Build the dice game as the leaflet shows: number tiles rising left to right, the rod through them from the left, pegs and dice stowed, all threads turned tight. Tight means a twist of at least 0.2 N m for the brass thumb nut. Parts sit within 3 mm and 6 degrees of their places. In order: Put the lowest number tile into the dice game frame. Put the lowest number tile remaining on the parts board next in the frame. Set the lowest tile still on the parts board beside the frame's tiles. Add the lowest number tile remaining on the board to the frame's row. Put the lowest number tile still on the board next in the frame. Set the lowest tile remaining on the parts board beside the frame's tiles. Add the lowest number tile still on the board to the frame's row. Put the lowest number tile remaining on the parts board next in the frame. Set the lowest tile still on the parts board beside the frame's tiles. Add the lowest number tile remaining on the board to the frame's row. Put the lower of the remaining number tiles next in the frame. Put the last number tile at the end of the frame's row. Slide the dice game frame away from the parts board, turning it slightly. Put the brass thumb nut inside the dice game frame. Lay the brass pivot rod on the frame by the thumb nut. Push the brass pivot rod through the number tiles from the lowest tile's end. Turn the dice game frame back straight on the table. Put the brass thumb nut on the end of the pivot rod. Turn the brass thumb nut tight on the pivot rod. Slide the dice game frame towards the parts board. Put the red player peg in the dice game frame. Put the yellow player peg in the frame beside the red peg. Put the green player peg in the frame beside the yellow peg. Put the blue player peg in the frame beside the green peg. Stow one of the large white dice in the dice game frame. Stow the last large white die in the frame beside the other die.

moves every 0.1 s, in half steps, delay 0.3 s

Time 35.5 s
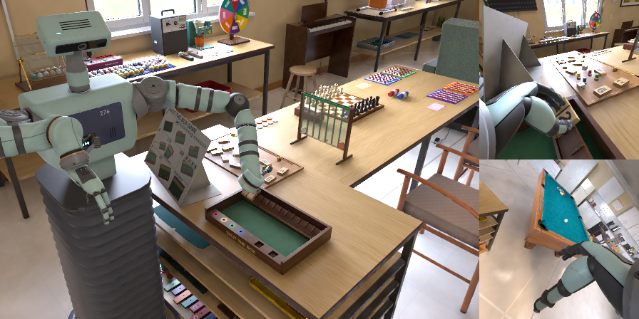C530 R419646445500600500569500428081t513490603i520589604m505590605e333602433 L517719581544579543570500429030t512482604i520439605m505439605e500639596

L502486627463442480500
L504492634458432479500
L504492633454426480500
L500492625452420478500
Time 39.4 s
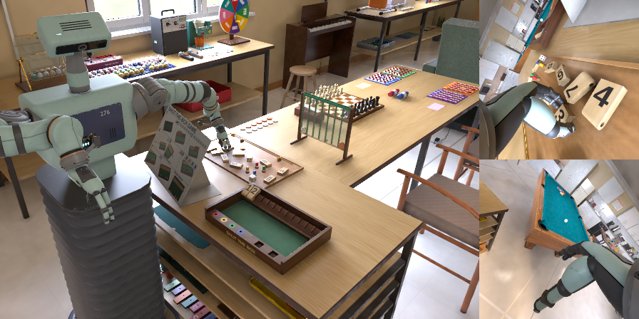C530 R419646445500600500569500428081t513490603i520589604m505590605e333603433 L485736692515599509448500585037t513486604i520436605m505435605e461648653

hold
Lt500495500i500505500m500505500
Lt500496500i500505500m500505500
Li500504500m500505500
Lt500497500
Lm500501499
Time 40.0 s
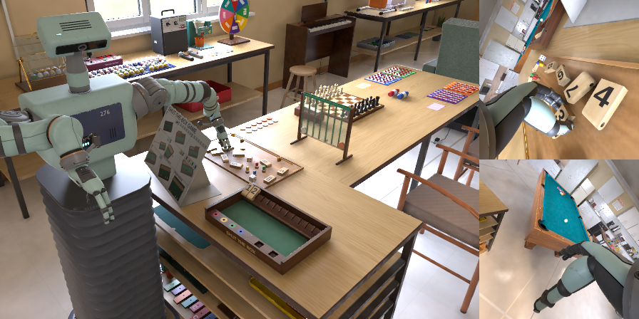C530 R419646445500600500569500428081t513490603i520589604m505590605e333603433 L485736692515599509448500585028t513481604i520441605m505440605e461648653

Lt500491498i499504499m500502499
Lt501486496i499506498m500504498
Lt501487497m500505498
L498484498t501487497i499508498m500507498
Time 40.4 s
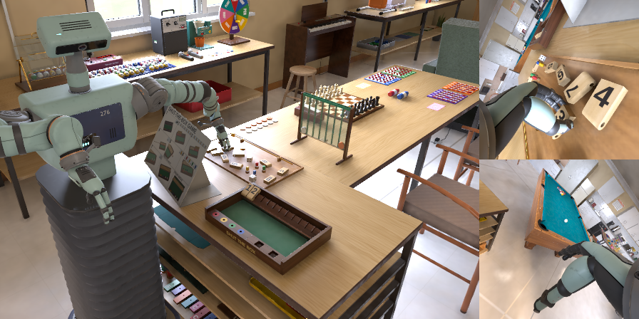C530 R419646445500600500569500428081t513490603i520589604m505590605e333602433 L485736692515599509448500585024t513480605i520443606m505443605e461648653

L498464498
L507444486504512499500
L520424463510532500500
L534426435516550500500
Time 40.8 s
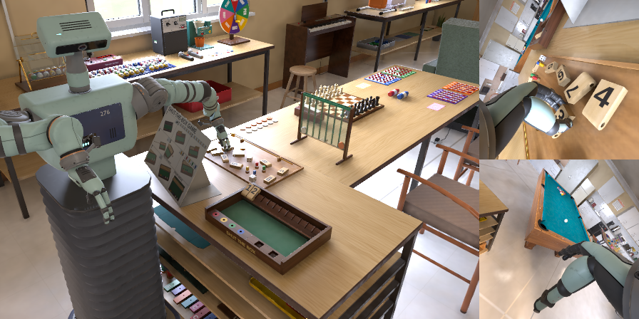C530 R419646445500600500569500428081t513490603i520589604m505590605e333603433 L485735692515598509448500585022t513478604i520443605m505443605e462647653

L549446409519562502500
L557464392521572503500
L559472390526578506500
L559474392530582507500
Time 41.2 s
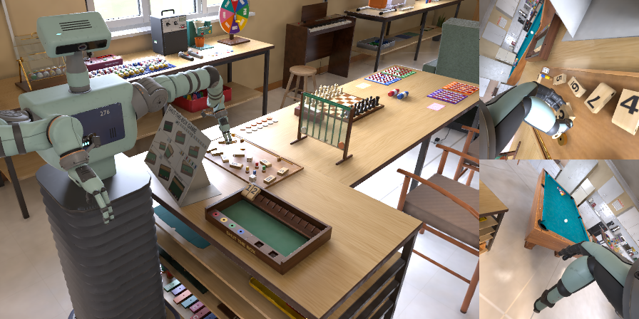C530 R419646445500600500569500428081t513490603i520589604m505590605e333602433 L489721685518597514467493594022t513479604i520444605m505444605e472627649

L560474394533584509500
L558474396533584511500
L559474398535582510500
L555476399538580512500
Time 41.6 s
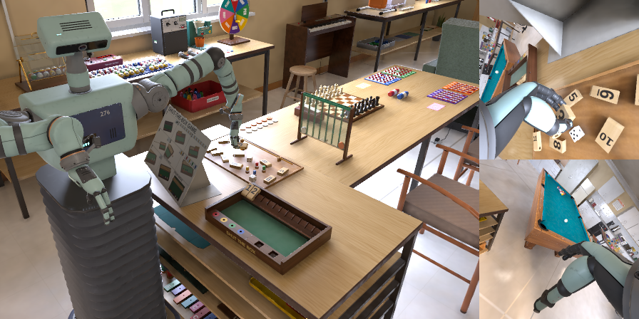C530 R419646445500600500569500428081t513490603i520589604m505590605e333602433 L502715661524595521524473593022t513479604i520444605m505444605e476607640

L550480394542580513500
L540484388544580514500
L529486385547578516500e545584479
L519490379547574516500e557596454
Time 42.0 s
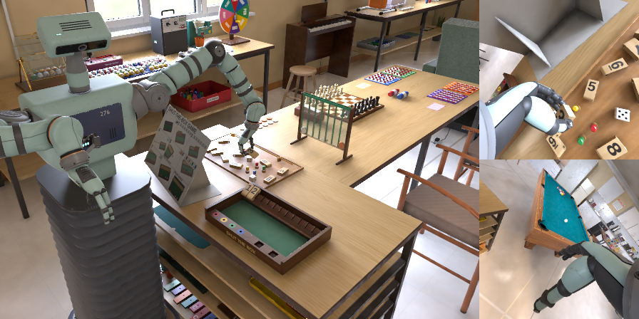C530 R419646445500600500569500428081t513490603i520589604m505590605e333602433 L515710639531591528575458552022t513479604i520444605m505444605e477603637

L509494371547570516500e565596424
L503500368547566518500
L501500369545560518500
L499502379539550516500
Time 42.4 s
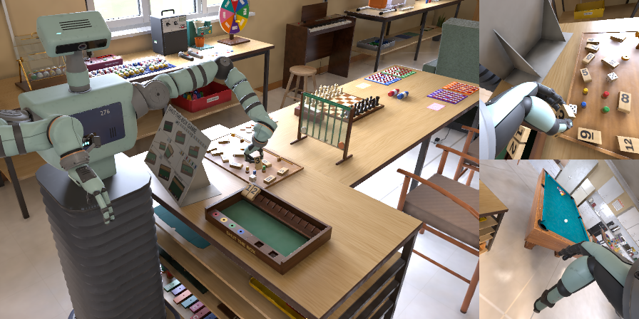C530 R419646445500600500569500428081t513490603i520589604m505590605e333602433 L522708614539585536592464486022t513479604i520444605m505444605e486618632

L496512400532540513500t502486496i499506498e531526368
L496520427523528509500e517514387
L497526460511516504500e506514427
L498524484504508501500e501514459
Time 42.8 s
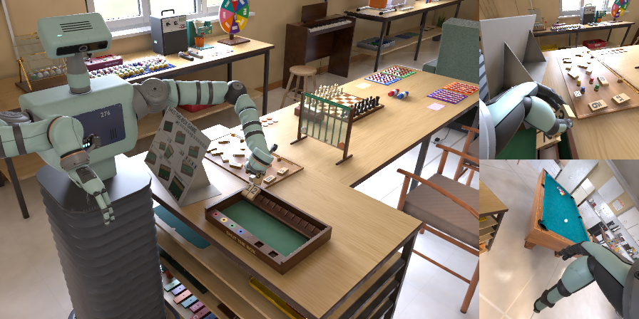C530 R419646445500600500569500428081t513490603i520589604m505590605e333603433 L523709587545578543578489439022t513479604i520444605m505444605e498634608

L499510496
L498500500500500500500
hold
hold
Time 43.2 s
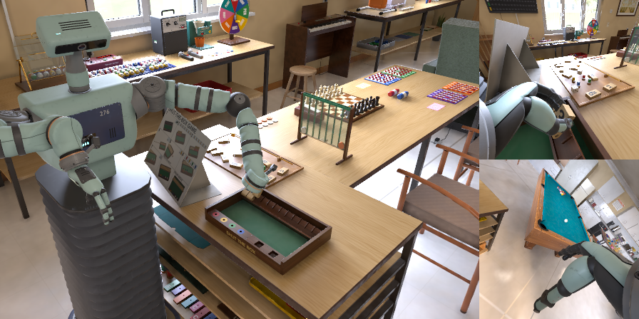C530 R419646445500600500569500428081t513490603i520589604m505590605e333602433 L523714576548575546569500427022t513478604i520444605m505444605e501637590

L505510497509492512500
L509520494516484523500
L507516494512488516500
L504508499
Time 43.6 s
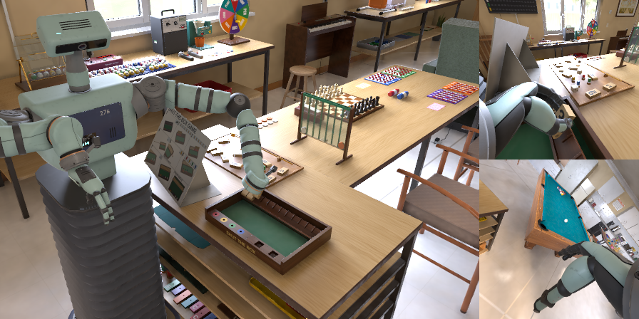C530 R419646445500600500569500428081t513490603i520589604m505590605e333602433 L523715576548575546569500427022t513478604i520444605m505444605e501637590

L502502500
L500500500498502498500
L497500503490508492500
L491502506484512485500
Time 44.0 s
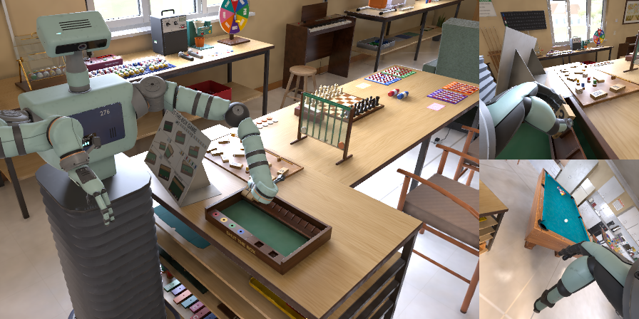C530 R419646445500600500569500428081t513490603i520589604m505590605e333602433 L524719576535575556574515434022t513478604i520444605m506444605e499642581

L491504504485510487500
L492504502490506492500
hold
hold
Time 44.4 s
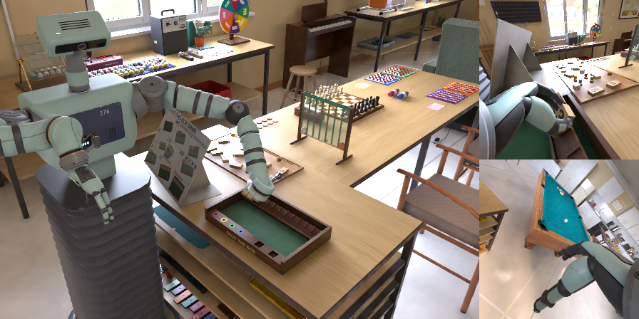C530 R419646445500600500569500428081t513490603i520589604m505590605e333602433 L524720576542576548570506429022t513478604i520443605m506443605e500641586

hold
hold
L498496500t502491498i500506499m499505498
Lt501497500i500502500m500502500
